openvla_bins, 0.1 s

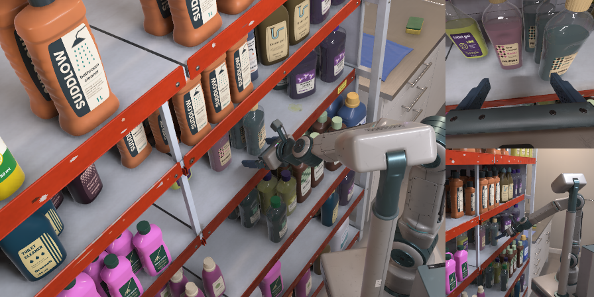R 107 11 1584, -56 2 83, 66 -60 45, 102. Camera 2370, -12 -69 -71

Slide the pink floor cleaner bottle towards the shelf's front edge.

126 128 130 128 128 128 236
